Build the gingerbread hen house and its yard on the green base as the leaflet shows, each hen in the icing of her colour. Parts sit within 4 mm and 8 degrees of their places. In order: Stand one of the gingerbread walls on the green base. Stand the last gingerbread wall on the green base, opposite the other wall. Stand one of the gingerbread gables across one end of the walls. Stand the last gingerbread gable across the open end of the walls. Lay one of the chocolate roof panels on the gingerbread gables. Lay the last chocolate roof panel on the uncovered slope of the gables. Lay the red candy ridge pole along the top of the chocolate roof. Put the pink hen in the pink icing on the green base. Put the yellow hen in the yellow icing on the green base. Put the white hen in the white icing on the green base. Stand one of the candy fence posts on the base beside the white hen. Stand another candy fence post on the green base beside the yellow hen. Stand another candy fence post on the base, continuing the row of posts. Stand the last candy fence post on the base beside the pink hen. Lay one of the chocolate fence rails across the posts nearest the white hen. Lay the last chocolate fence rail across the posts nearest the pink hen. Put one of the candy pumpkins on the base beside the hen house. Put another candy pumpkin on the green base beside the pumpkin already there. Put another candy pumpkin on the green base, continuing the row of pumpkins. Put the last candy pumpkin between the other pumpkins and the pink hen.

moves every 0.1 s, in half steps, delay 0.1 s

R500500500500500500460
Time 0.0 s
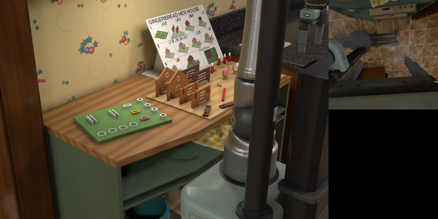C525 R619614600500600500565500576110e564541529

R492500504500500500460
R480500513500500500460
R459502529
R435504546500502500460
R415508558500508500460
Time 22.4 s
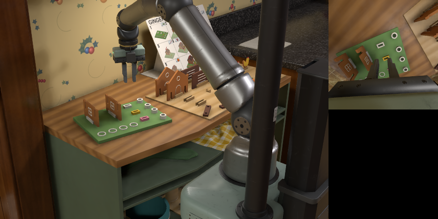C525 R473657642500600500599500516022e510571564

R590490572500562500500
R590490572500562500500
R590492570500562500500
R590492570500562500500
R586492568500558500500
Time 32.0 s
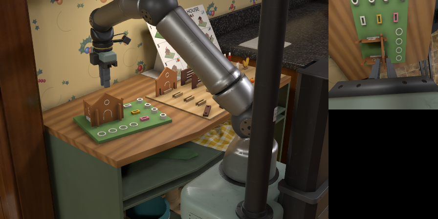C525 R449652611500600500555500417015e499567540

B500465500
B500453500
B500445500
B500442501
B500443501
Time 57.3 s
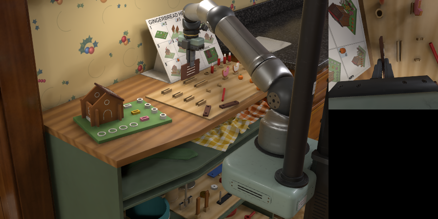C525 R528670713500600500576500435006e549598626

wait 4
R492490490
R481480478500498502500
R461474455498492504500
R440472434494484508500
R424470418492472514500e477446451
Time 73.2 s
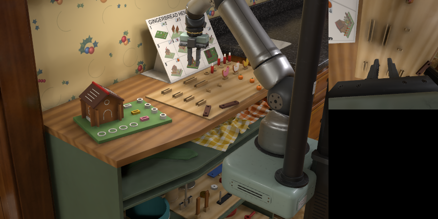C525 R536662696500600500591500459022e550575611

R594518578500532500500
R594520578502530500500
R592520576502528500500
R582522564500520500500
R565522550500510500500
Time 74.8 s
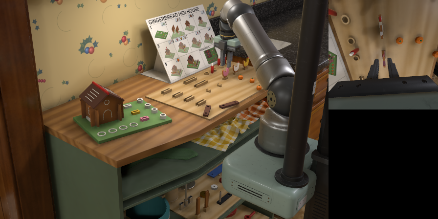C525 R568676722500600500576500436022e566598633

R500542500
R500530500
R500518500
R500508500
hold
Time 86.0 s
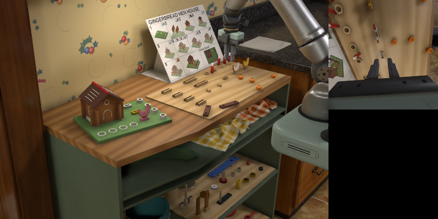C525 R576667728500600500570500429022e592565650

R572508590500488500500
R570508588500490500500
R562510576502494500500
R552512561502496500500
R533514539e507528532
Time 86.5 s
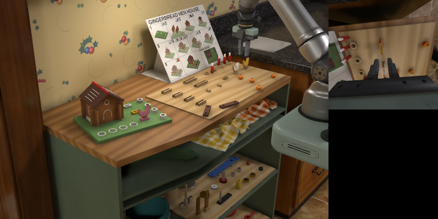C525 R594669750500600500576500435022e599574667

R519514524
R506508510
hold
hold
hold
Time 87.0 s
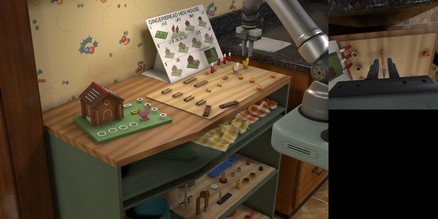C525 R596671753500600500576500435022e599577670

R498506502
R496514506
R496528504
R500540502
R502544500
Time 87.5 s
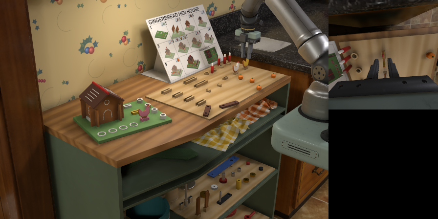C525 R596677754500600500576500435022e598580672

R500540500
R500530498
R500518500
R500506500
hold
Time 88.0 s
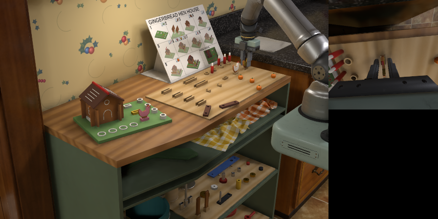C525 R596684754500600500576500435022e598583674

R500500500500500500478
hold
hold
hold
R500498500
R500490500
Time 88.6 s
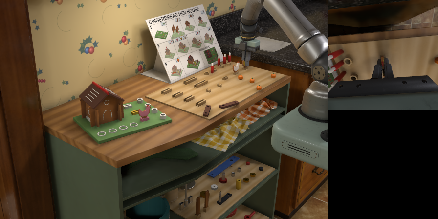C525 R596684754500600500576500435005e598583674

R500482500
R500474500
R498472500
R498482500
R500494500
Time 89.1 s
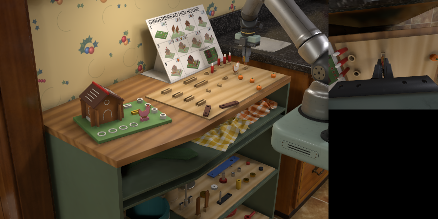C525 R596678754500600500576500435004e598581672

hold
hold
R498486498
R494470492
R475454475
R455446455
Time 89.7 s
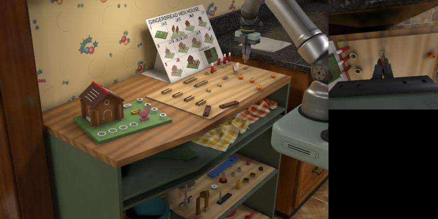C525 R595674752500600500576500435004e598577668

R436454434500502498500
R426470422500504500500
R418486418498506500500
R418494416498506500500
R418498416500506500500
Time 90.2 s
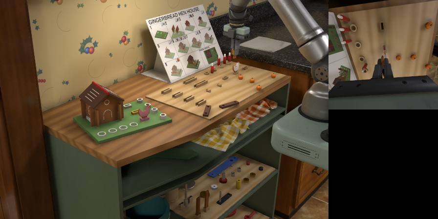C525 R575665733500600500573500432004e591566651

R420500416500506500500
R420504416500506500500
R418504416500506500500e471494443
R418504416498506500500
R418506416498506500500
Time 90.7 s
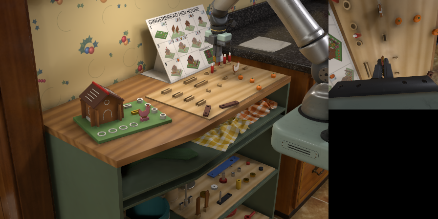C525 R552665709500600500569500428004e584563635

R418504416500506500500
R418504416500506500500
R418504416500506500500
R418504416500506500500
R418504416500506502500
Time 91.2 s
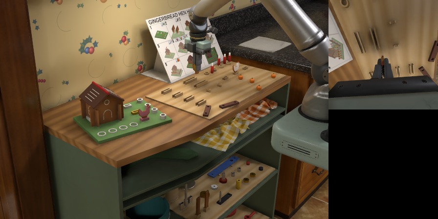C525 R530666686501600500565500424004e577564621

R418504416498506502500
R420504416498506500500
R418506416500506500500
R418504416500506500500
R418504416500506500500
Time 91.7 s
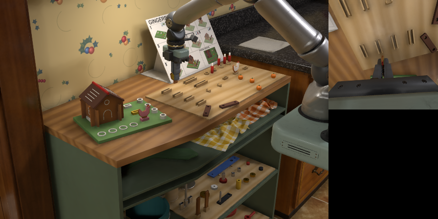C525 R507668662500600500560500420004e569570610

R420508418500506500500e465538457
R420510418500506502500
R418514418500504502500
R420520422500504500500
R432528434
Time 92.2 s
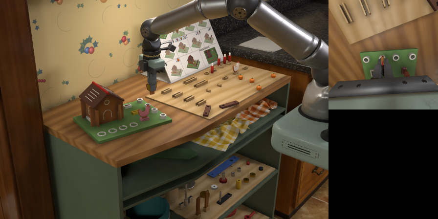C525 R484670639500600500556500417004e559583601

R451532447
R473530467
R488524484
R496512496
hold
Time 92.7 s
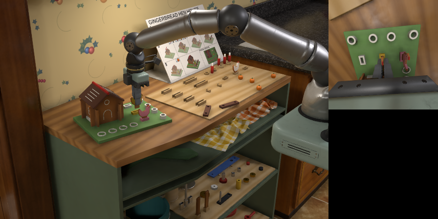C525 R474678629500600500555500417004e555591599

hold
R496504502
R492508502
R494508500
R498508500
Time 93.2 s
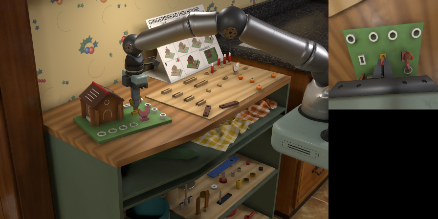C525 R473679629500600500555500417004e554593599

R500508500
R500510500
R500506500
hold
hold
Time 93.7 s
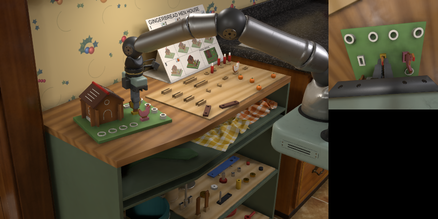C525 R473681629500600500555500417004e554594599

hold
R500506500
R500512502
R500510502
R500504500500500500511
R502502500
hold
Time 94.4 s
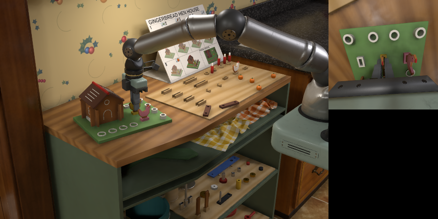C525 R473683629500600500555500417015e553594599

hold
R498496500
R498484500
R502468502
R506442504
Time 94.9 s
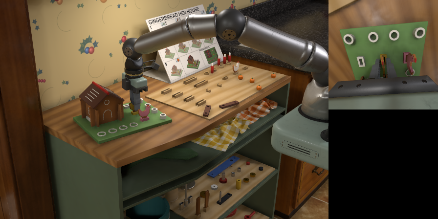C525 R473680629500600500555500417015e554593599

R512422512
R537432539
R564456566498498500500
R578476580498496502500
R582488582498494502507
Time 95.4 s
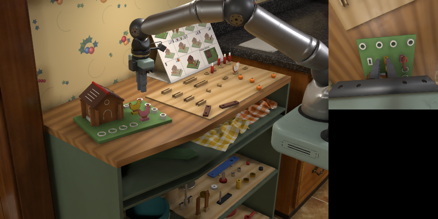C525 R484665640499600499556500417015e563578603

R582496580498494502500
R582500582498494502500e533464531
R582502582498494502500
R580502582498494500500
R582502584498492500500
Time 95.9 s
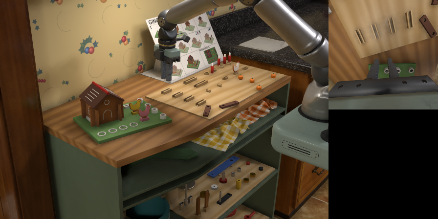C525 R506664663497600497561500421022e573567613

R580504582498492502500
R580504582498494502500
R580504582498494502500
R582502580498494502500
R582502580498494502500
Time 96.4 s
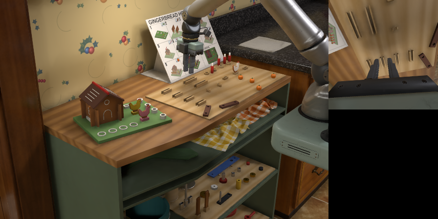C525 R529665686495600495566499425022e581563627

R580504582498494502500
R580504582498494502500
R582504582498492502500
R582504582498492502500e519512554
R580504582498494502500e517516556
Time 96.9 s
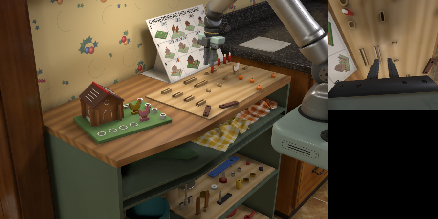C525 R552666708493599492571499430022e587564642

R580504582498494502500e522518559
R582506582498494504500e526520561
R578510578498496502500
R568510568500496502500
R555512555
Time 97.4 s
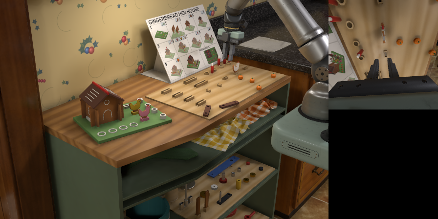C525 R574668731491599490575500434022e594570658

R537514537500500500500
R519514522
R508508508
hold
R500500500
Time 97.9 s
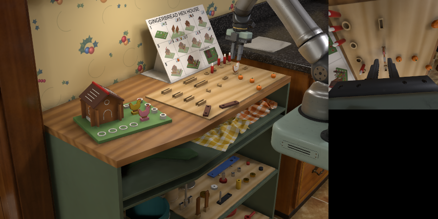C525 R581671738491599489575500434022e596573663

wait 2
R502506500
R504516500
R504530500
R502540500
R500544500
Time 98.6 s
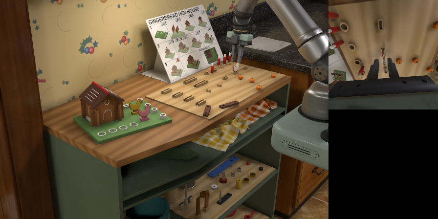C525 R582676738491599490575500434022e595575665

R500540500
R500528498
R500518500
hold
hold
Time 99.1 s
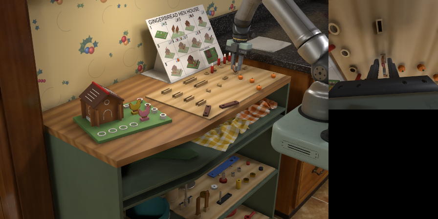C525 R582684738491599489575500434022e594578667

R500498500500500500478
hold
hold
hold
hold
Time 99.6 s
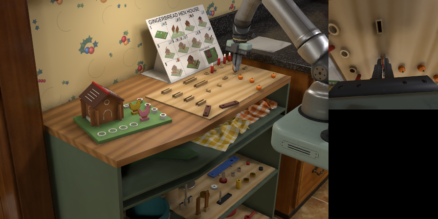C525 R582684738491599489575500434005e594578667

R500492500
R500480500
R500472500
R500472500
R500484498
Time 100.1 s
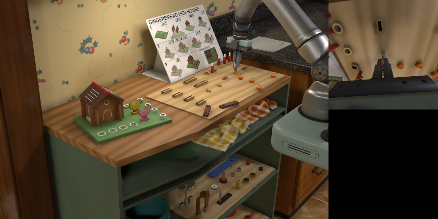C525 R582678738491599490575500434004e595576666

hold
R500500500
hold
R498498500
R488494492
R475490481
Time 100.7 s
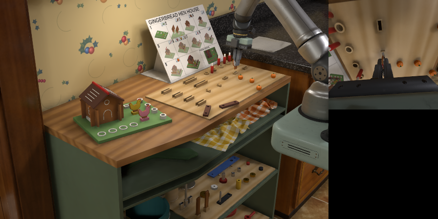C525 R581677737491599489575500434004e595575665

R453488459
R428490442500502500500
R412492428500506500500
R408496424500506500500
R404496422500506500500
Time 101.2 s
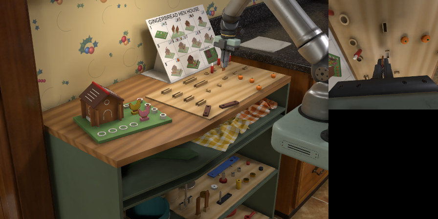C525 R561675721491599490573500432004e588570652

R404498422500508500500e463494443
R404500420500508500500e463498445
R404500422500506500500e467500449
R406498424500506500500e469502451
R404500422500508502500e469506453
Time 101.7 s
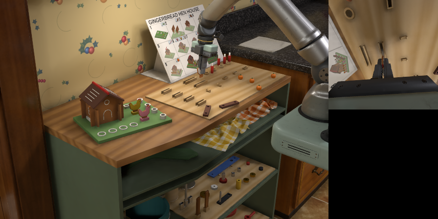C525 R535675699490599491568500427004e578569637

R404500420500508502500
R404500422500508500500
R404500422500506500500
R404500422498506500500
R406500422498508500500
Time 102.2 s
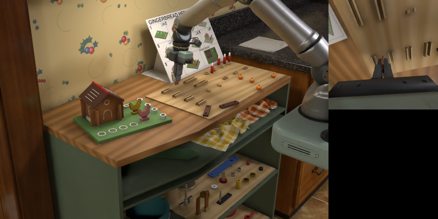C525 R508674677490599491563500422004e569574625

R404500422500508502500
R404500420500506502500
R406500422500506500500
R406504422500506500500
R406506424500506502500
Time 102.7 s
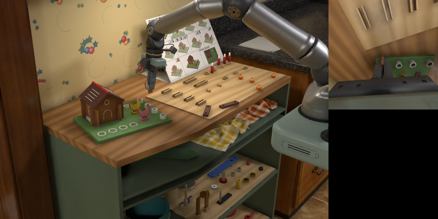C525 R481675655489599492557499418004e559585615

R418508436500506502500
R433510450
R457512465
R477512479
R492506490
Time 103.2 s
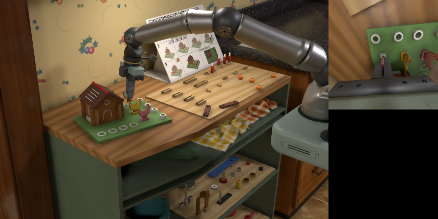C525 R465678643488599492555500417004e552597612

R498502498
hold
hold
R496502500
R494506500
R496508500
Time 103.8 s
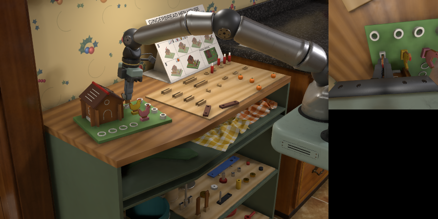C525 R464678642488599492555500417004e552598612

R500508500
R500508500
R500510500
hold
R500502500
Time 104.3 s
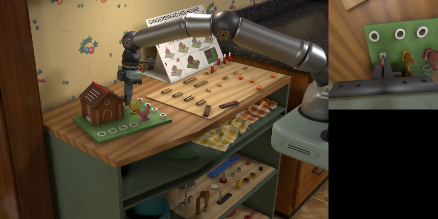C525 R464681642488599492555500417004e551599613

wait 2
R500506502
R500510502
R500508500
R500504500500500500511
hold
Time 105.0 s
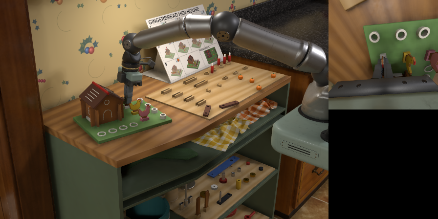C525 R464682643488599492555500417006e551600613

hold
hold
R500498500
R500486500
R502468500
R506442508e512474494
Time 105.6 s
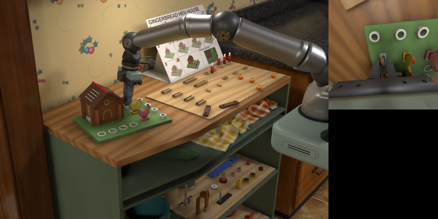C525 R464679643488599492555500417015e552598613

R519428520500500500515
R543448547502498498500
R568478574502496498500
R578496588502494498500
R582500590502492496500
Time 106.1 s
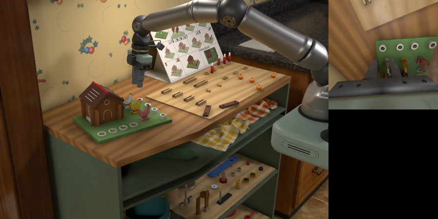C525 R478668658489599493558501418030e559585616

R582502588502492496500
R580502588504492496500
R580500588504492496500
R580502588504492496500
R580502588504492496500
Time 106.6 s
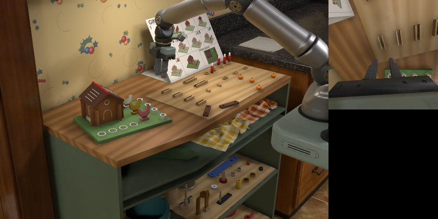C525 R501669682493600496564501423030e566578626

R580500588502492496500e519492538
R580500588502492498500
R580502588502492496500
R582500588504492496500
R580502588504492496500
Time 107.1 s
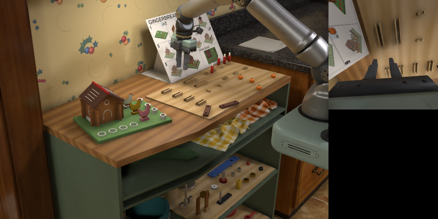C525 R523669707496600498570501428030e572576639

R580502588502492496500
R580502588502492496500
R580502586504494498500
R578502582504494498500
R568506574502494498500
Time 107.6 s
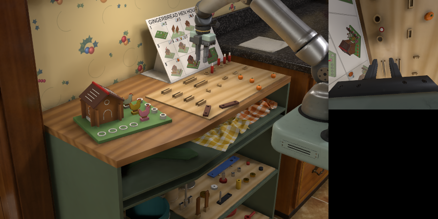C525 R546669731499600500575500434030e579578653

R554512561
R535516539
R517516520
R504510508
hold
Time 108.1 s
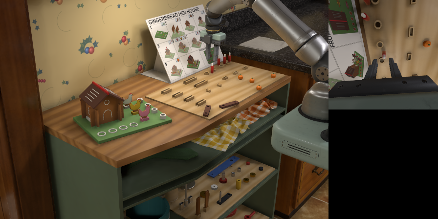C525 R554673741500600500576500435030e582582661

hold
hold
R504504500
R508512500
R506524500
R502536500
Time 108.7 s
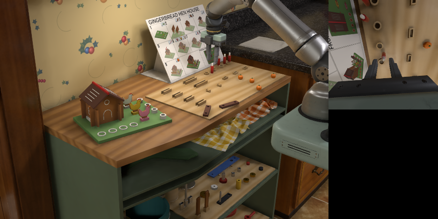C525 R555674741499600500576500435030e582583661

R500540500
R500536500
R500526500
R500516500
R500508500
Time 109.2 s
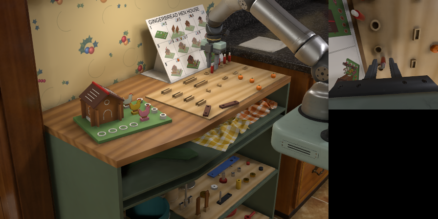C525 R555683741500600500576500435030e581586663

hold
hold
R500500500500500498478
hold
R498500500500500500500
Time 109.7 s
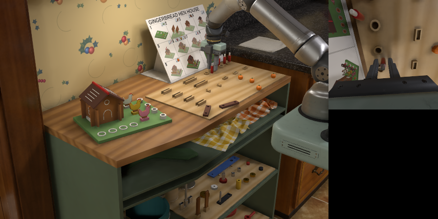C525 R555684741500600500576500435013e580587663

R500500500
R500494500
R500486500500500500504
R500478500
R500472500e500490490
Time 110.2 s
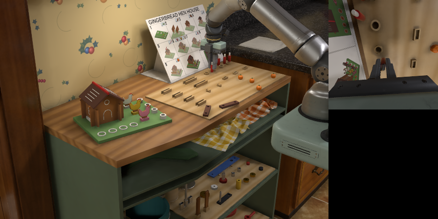C525 R555681741500600500576500435013e581585662

R500474500e498492490
hold
hold
hold
hold
R492494490
